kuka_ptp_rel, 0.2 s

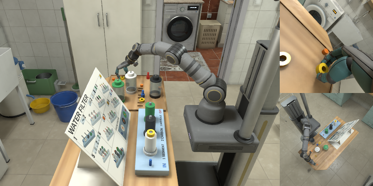R joints 20 48 -35 68 63 52 -69, 551 -321 23, 0 0 -100, 100 -5 0, 24, tips 12 20 105, 20 56 106, 6 57 105. Torso joints 458. Base. Camera 408 883 684, 2 -84 -55, -100 -2 0

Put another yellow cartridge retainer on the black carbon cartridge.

PTP_REL {A1 -0.11, A2 -0.32, A3 -0.28, A4 -0.39, A5 -0.42, A6 0.53, A7 0.64}
GRIP(9.3)
SET_thumb({thumb_x 0.5, thumb_y 7.2, thumb_z -0.9})
SET_index({index_x -0.8, index_y -3.5, index_z -0.7})
SET_middle({middle_x 0.0, middle_y 2.1, middle_z -0.7})
